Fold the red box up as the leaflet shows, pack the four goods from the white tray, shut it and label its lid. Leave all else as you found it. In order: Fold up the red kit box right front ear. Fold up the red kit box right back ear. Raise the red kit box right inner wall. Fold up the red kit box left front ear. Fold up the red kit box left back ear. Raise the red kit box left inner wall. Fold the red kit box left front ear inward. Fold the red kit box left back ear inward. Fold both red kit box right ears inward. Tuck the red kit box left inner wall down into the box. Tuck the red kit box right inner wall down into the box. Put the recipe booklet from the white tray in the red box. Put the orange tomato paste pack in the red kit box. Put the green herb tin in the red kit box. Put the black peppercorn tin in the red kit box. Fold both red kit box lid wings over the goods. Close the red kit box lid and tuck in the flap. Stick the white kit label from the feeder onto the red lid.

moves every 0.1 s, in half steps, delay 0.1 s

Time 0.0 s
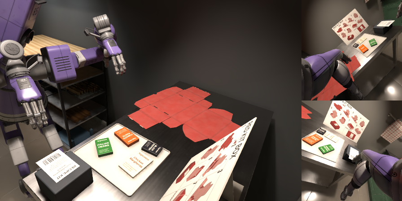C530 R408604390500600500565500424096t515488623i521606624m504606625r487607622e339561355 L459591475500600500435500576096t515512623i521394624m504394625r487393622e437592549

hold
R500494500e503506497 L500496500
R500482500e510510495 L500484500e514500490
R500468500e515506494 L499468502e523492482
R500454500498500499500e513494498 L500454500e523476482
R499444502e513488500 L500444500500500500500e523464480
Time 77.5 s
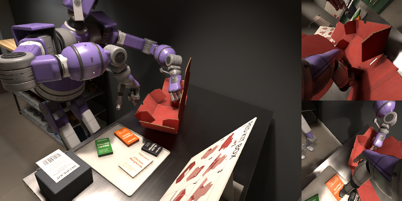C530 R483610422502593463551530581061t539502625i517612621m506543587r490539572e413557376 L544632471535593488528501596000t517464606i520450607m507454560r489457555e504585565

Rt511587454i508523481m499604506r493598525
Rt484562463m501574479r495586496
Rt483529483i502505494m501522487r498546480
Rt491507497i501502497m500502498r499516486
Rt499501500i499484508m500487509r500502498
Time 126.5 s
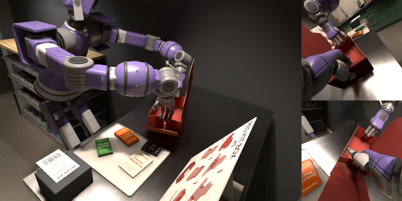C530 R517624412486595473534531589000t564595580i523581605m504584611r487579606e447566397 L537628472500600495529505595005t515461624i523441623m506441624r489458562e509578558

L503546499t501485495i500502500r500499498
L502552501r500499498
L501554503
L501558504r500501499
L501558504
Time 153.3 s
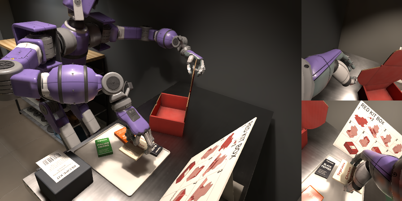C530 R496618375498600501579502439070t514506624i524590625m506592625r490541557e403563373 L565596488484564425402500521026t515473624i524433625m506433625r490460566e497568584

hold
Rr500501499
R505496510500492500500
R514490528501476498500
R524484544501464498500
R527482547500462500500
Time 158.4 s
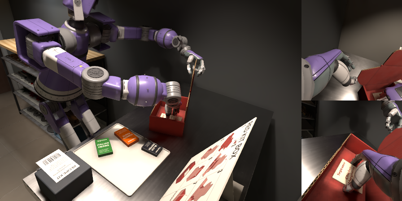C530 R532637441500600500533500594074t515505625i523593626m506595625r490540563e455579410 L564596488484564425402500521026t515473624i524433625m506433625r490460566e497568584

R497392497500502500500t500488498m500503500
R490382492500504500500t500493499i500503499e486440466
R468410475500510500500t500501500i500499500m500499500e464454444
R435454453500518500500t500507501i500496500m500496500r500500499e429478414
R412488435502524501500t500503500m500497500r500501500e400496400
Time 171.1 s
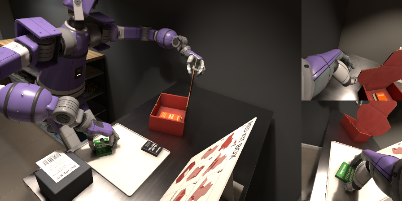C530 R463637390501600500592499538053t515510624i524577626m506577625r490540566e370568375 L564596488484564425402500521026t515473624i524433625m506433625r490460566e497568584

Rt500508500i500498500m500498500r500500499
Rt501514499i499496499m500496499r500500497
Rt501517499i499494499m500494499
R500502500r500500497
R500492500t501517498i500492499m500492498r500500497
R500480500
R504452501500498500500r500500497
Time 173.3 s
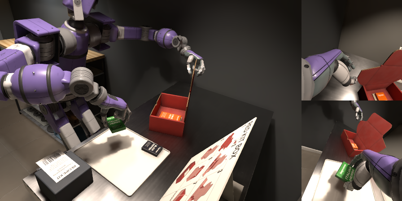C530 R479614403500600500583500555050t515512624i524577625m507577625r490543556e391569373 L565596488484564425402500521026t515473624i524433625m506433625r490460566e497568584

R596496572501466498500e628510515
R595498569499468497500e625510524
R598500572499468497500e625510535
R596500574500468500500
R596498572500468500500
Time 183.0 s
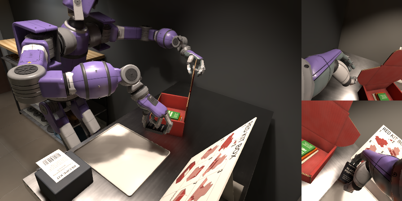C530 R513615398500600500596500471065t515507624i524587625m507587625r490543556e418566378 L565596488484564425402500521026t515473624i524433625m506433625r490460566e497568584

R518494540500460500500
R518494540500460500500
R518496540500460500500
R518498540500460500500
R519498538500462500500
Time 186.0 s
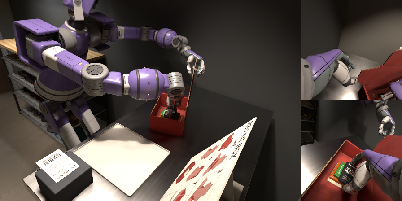C530 R533628442500600501532499595072t515504624i524591625m507590625r490543556e456576410 L565596488484564425402500521026t515473624i524433625m506433625r490460566e497568584

Rt500495500r500499505
Rr500499506
Ri500501500r500499505
Rt500501500r500499504
hold
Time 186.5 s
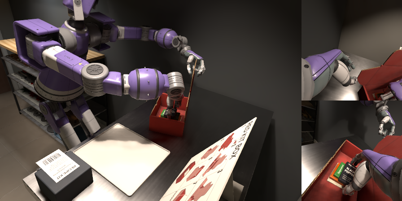C530 R533628442500600501532499595083t515498624i524595625m507595625r490541564e456576410 L565596488484564425402500521026t515473624i524433625m506433625r490460566e497568584

hold
R501456498505512504500
R500416494513522506500t500502500i500498500m500498500
R499412479516528508500t500505500
R493442464520530509500t500502500m500498500
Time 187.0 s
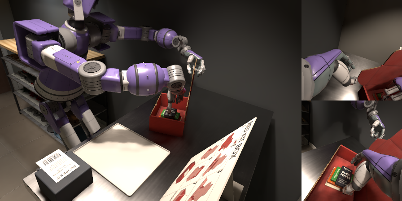C530 R533615440498600507544494590078t515501624i524594625m507594625r490540566e454572406 L564596488484564425402500521026t515473624i524433625m506433625r490460566e497568584

R492466453520532509500t500502500i500499500
R492480449520532509500t500507500i500496500m500496500r500500499e469498460
R490486446520532511500t500504500i500495500m500495500r500500501
R490486446520532511500t500505500i500495500m500495500r500500501
R490484446518532508500i500495500m500495500
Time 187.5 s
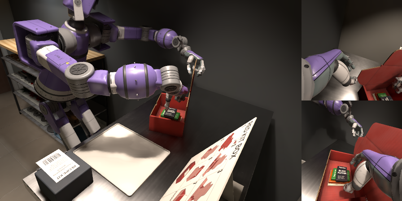C530 R531609428494596526568485572067t515507624i524589625m507589625r490540566e447572397 L564596488484564425402500521026t515473624i524433625m506433625r490460566e497568584

R489486444518534508500t500503500i500499500m500499500
R489486444520532509500t500508500i500497500m500497500r500500498
R488486446520532509500t500504500i500495500m500495500r500500499
R490486446520532511500t500504500r500500501
R488486446520532511500t500503500i500495500m500495500r500500501
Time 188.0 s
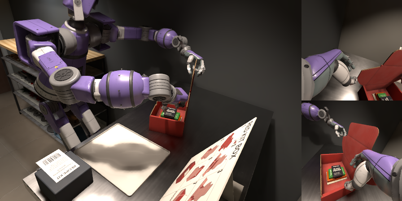C530 R528605415496590544587481546054t515513624i524582625m507583625r490540566e438574389 L565596488484564425402500521026t515473624i524433625m506433625r490460566e497568584

R488486446518532508500t500504500i500495500m500495500
R488486446518532508500i500495500m500495500e464496475
R488484446520532509500t500503500i500495500m500495500
R488484446520532509500t500504500i500495500m500495500
R488488446520532511500i500495500m500495500
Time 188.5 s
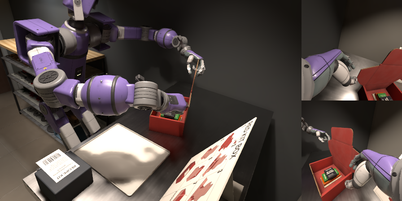C530 R525601402504581558597483516041t515518624i524575625m507574625r490540566e429574383 L565596488484564425402500521026t515473624i524433625m506433625r490460566e497568584

R490488448518532510500t500504500i500495500m500495500
R495488452518532508500t500504500i500495500m500495500
R503486459518532508500t500504500i500496500m500496500
R518488470520532509500t500504500
R535490482518532510500i500498500
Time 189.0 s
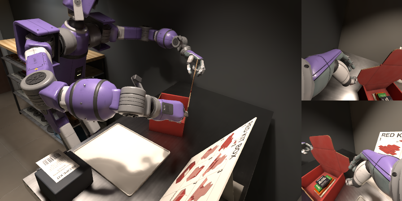C530 R526597391516571569599491486029t515524624i524568625m507568625r490540566e424573381 L564596488484564425402500521026t515473624i524433625m506433625r490460566e497568584

R548492495518532510500t500507498i499496499m500496499r500500498
R552492500516528508500t500501500i500499500m500499500r499500500
R537494502511520504500i500501500m500501500r500500501e520488509
R519498500r500500501
R504498499500504500500
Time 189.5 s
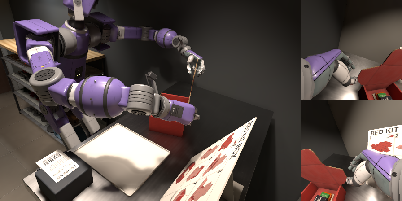C530 R536595390526564572594500466026t515526624i524567625m507567625r490540566e429571383 L565596488484564425402500521026t515473624i524433625m506433625r490460566e497568584

hold
R500500500500500500500
hold
hold
R506506519 L494506481
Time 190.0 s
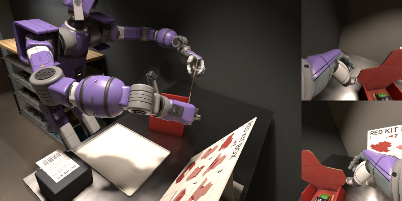C530 R536595390526564572594500466026t515526624i524567625m507567625r490540566e429571383 L565596488484564425402500521026t515473624i524433625m506433625r490460566e497568584

R513514538t500503500i500498500m500498500 L489510463t500498500i500503500m500503500
R515518549t500506500i500496500m500496500 L487514451502498501500t500496500i500505500m500505500
R517518545i500496500m500496500 L488512452i500505500m500505500
R519510525t500505500i500495500m500496500 L501508466t500497500i500505500m500505500
R522504505t500504500i500495500m500496500 L513504485t500497500i500505500m500505500
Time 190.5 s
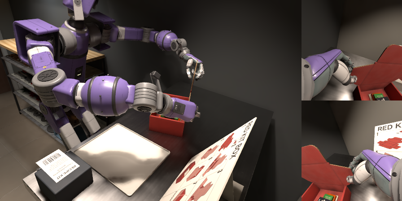C530 R540599400526564572594500466016t515532624i524563625m507563625r490540566e431573385 L562599478484565425402500520016t515470624i524439626m506438625r490460566e500570579

R512500496t500504500i500495500m500496500 Lt500497500i500505500m500505500
R500500500t500504500i500495500m500495500 L502500501t500497501i500506500m500505500
R493500502t500499500i500495500m500495500 L493500502t500497501i500506500m500505500
R493500502i500495500m500495500 L493500502t500495500i500506500m500505500
R496500501i500495500m500495500 L495500503t500494500m500505500
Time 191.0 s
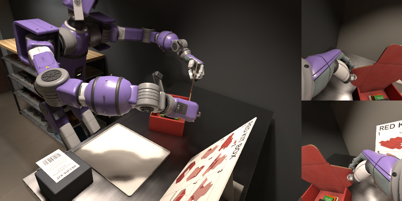C530 R541599400526564572594500466006t515534625i524555626m507556625r490540566e432573385 L563599478485565425402500520003t515465625i524447626m506446626r490460566e500570579

R496500501500502500500i500496500m500495500 L496500501500498500500t500494500
R489500503499516502500t500505499i500498499m500499499 L487502502500486500500t500495498i499504498m500502498
R479500508499530502500t501512497i499496498m499497498r500500498 L478502503500472500500t501488495i498507497m499506496r500499498
R473500510500538500500t501518494i498493497m499494496r500500497e444456465 L470502503500464500500t502481492i497510496m499509495r500500497
R473500512500538500500t502519493i497491496m499491495r500500497e452448474 L472500501500462500500t502480492m499510495r500500497
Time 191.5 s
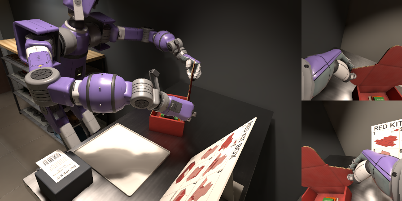C530 R538599400538565566587500450000t515538624i524551625m506553625r490540564e423568380 L560599479497565424400500504000t515462624i523450625m506448625r490460564e498570582

R474500515502536501500r500500497e462462481 L475500500500460500500i498510496r500500497
R477502520502536501500m499490495r500500497e470492488 L475500498500462500500r500500497
R480502521502536501500r500500497 L473502493499462502500m499511494r500500497
R482502523502538501500t503516494r500500497 L470502490499462502500r500499497e518510470
R482502528500540500500 L467502485498462499500
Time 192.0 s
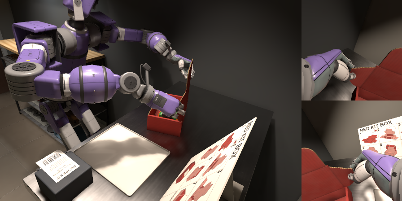C530 R532599403557565551566500425000t514539623i522550625m506553625r490540560e416566377 L554599479523565427405500470000t514461624i525451625m507447625r490459559e499573579

R481502532501540498500r500501497 L465502480500464500500t504482493r500499497
R481504540503540499500 L458504474500462500500
R479506546502540501500 L455506470500462500500
R478512548499536496500m499492496r500501499 L453512470499464496500i495511495m499509495r500499499
R480518548499534491500e543526523 L453516470496466492500e522532413
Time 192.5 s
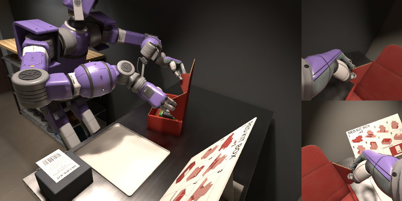C530 R526599412572563528537499407000t516538624i523552625m506550624r490542557e420572379 L545599475547563438420501440000t516462624i525449626m507450624r490458556e506579564

R484520549499530489500 L457520465497472491500t502481492i495512495m498507496r500499499e519532411
R489520551499526491500i498489495m500495497r500501499 L462520462497476491500
R488526542497516489500 L465528472497486489500
R482534530495508484500t499518493i499490496m500496498e502560520 L467536485497494484500t501480492i498513495m500505498e485552468
R475546517492500479500e473576512 L469546498497500478500e476562496
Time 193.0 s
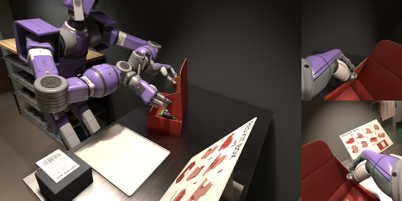C530 R522603420584553512518493402000t518537624i523553625m506549623r490543555e427581384 L536604470565553446433506426000t518463624i523446627m505451623r490457555e508588547

R475552511494498475500e459580510 L471552505495504475500e469564511
R479556506492496474500e455574510 L477554507494506473500t497480492m500503498e468558521
R482560504492496474500t496519493m500497499e453574516 L481558506494506473500e463558522
R486560504491496476500e455570521 L486558504496504473500e463556517
R491558503493498477500e462566525 L489558503495504475500e462552513
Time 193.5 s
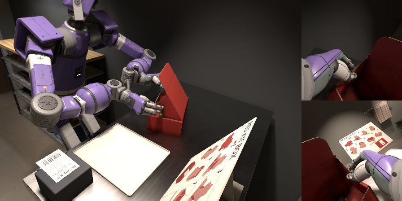C530 R516614421594532510516482403000t517537624i525554626m507550624r490543555e416600388 L531614473575532443436518426000t518462624i525446627m506450624r490457555e499603551

R495542503495498484500e474548523 L492542499497504484500e472538510
R499526502e482530515 L497526497500504494500e481524506
Le489512503
R504514501499500504500 Lt498480492i495515494m500504499
L499514496505502504500
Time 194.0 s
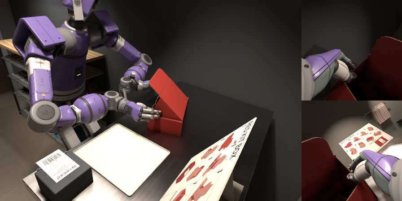C530 R515618421597523510515478404000t517537624i525554626m507551625r490543555e412606391 L530618473578523441437521425000t517462624i525446627m506450624r490457555e495609553

hold
Lt498480492i497517493
Rt498521491i495484493m499494496r500500501 Lt498477490i496519492m499506498r500500501
R503504497t500533483i493478489m498488492 Lt501465482i493524488m499511494
R504498493t500531485i494480491m498488493e492502499 Lt501459477i489526487m498513493
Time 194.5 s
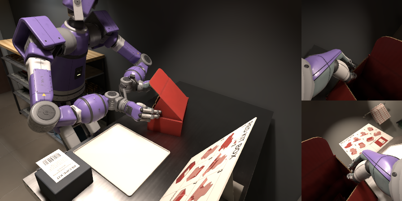C530 R515618421597523509515478404000t517538624i525554626m507551624r490543556e412606391 L530618473578523442437521425000t518463625i527447626m507451624r490457556e495609553

R505498491t500512496i498493497m499495498e492504499 Lt500459476i489526486m498512493
Rt500499500i500502501m499501501r500500499
Rm499502501
Rt500499499i501503500m500504500 Lm499514492
Rt500499499i500503499m500504500
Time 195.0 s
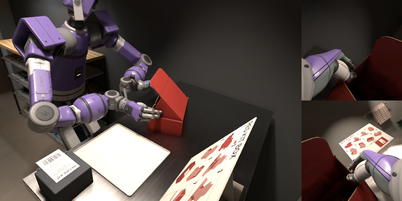C530 R515617421596524510515478404005t517534625i525556626m507552624r490543555e411607391 L530618473578523442438521425000t518462624i525447626m505450624r490457556e495609552

Rt500496499i500508499m500507500r500500501
R501500498t499493500i499509500m500510501r500499505
Rt498493500i499506500
Rt498498500r500499505 Lt499461477i491527486m498513493r500500499
R497500501t499501500m499502500r500499505
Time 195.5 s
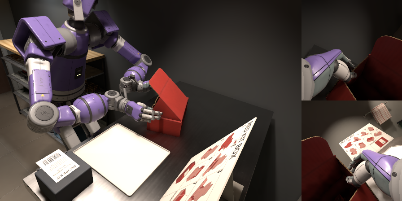C530 R515617420596525510515478404022t515527624i524565625m507563625r490542560e411607390 L530618473578523442438521425000t519462624i525447626m507450624r490457556e495609552

R480498504r500499505e481508500
R460496508r500499504e461516502
R447494508e449520502
R445492501t500498500i500503500m500503500e443514500
R451488471 Lt498461477m498512493
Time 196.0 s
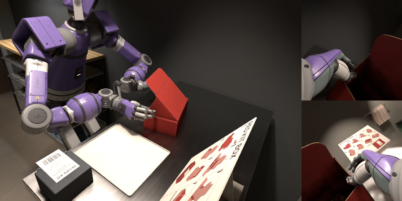C530 R505616422596525510516478404022t515527624i524565625m506565625r490540566e402610391 L530618473577523441437521425000t518461624i525447626m507450625r490457555e495609552

R461482441500498500500t500498500m500503500
R479478449493492508500t500493500i500507500m500507500
R500472475486484518500t500488500i500512500m500512500
R514470496481478525500t500486500i500514500m500514500 Li491527485m499513492
R515470501480476527500
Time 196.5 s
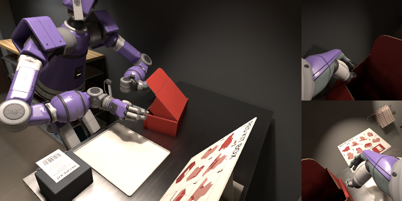C530 R501610413592536516527473408047t515516624i524578625m506578625r490540566e393599382 L530618473578523441437521425000t517461624i525447626m506450625r490457555e495609552

R515470501479476527500
R515470501479478527500e509442473 Lt497461477m498511493
R515472501480478527500
R515470499480478527500
R515470501480478527500 Lt505460477i493524488m500517488
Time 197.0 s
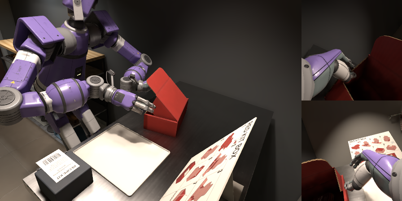C530 R504604414576560524551467421057t515511624i524583625m506583625r490540566e395585376 L530617473578522441437521425000t517462624i525447626m503451624r490457555e495609552

R516470501479478527500
R516472501480478527500
R516472501480476527500
R516470501480476527500 Lt501461477
R514474502481478525500
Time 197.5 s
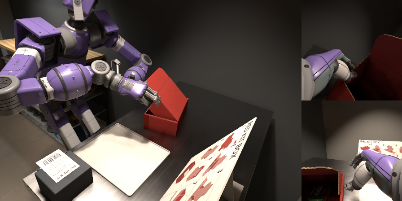C530 R507597414555580525573469440057t515511624i524583625m506583625r490540566e400574374 L530618473578523441437522425000t520461624i524447626m507451624r490457555e495609552

R511482504486486516500
hold
R500500500499498502500
hold
hold
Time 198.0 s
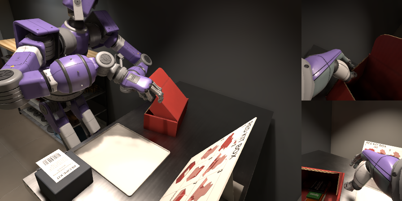C530 R508595414547585524580471447057t515511624i524583625m506583625r490540566e403570374 L530618473578523441437522425000t520461624i524447626m507451624r490457555e495609552

R503502499 Lt500461477i494523489m498517489
hold
R504496499496496505500
R510486501489488515500
R516476503484482522500
R517472506480478527500e544452506
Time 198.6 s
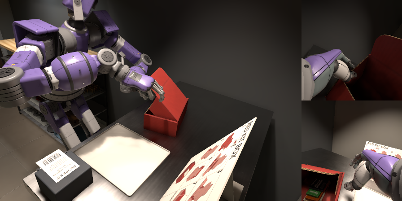C530 R509593414538590521585475454057t515511624i524583625m506583625r490540566e407567374 L530618473578523441437522425000t519461624i524447626m506451624r490457555e495609553

R517472506479478527500
R517472506479478527500
R518474508480478527500
R521474513480478527500 Lt500461477i494522489
R525478527481478525500
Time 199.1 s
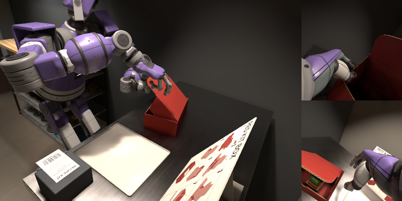C530 R512586416512599509596490476057t515511624i524583625m506583625r490540566e420556378 L530618473578523441437522425000t519461624i524447626m506451624r490457555e495609552

R529480552482482522500
R534486576487486515500
R537494599e577474553
R538502607e572480555
R538502609e572484562
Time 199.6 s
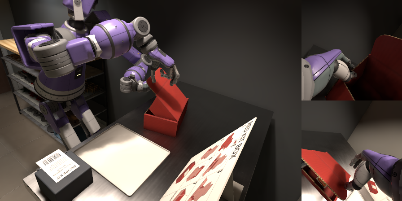C530 R520583435500600500599500486057t515511624i524583625m506583625r490540566e439549390 L530618473578523441437522425000t519461624i524447626m506451624r490457555e495609552

R534508608e569492565
R528512608e564494567
R514524587
R491540554499500496500
R479552518500500494500
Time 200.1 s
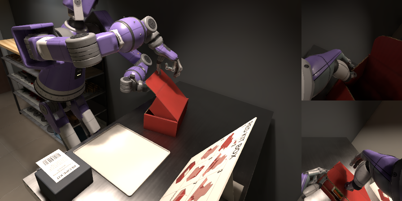C530 R525588458501600500599499486055t513513624i524583625m506583625r490540566e452549403 L530618473577523441437522425000t518461624i523447626m506451624r490457555e495609552

R482562504499500491500t502497500 Lt500461477i495521490
R494568500499500489500t502497501
R509564497499500489500t502496501
R521560492499500489500e499532496
R533552490499500489500t502498500
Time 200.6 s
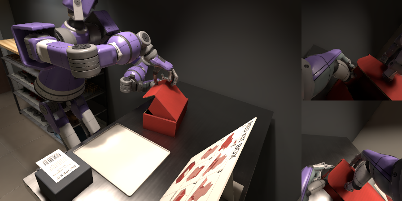C530 R524601459510600499598490486059t515509625i524583625m506583625r490540566e451557401 L530618473577523441437522425000t518461624i523447626m506451624r490457555e495609552

R532542487499500491500i500499500
R522526490t500509500i500496500m500497500r500500499
R511514493499500497500t499512500r500500498
Rr500500497
R503508497t500509500
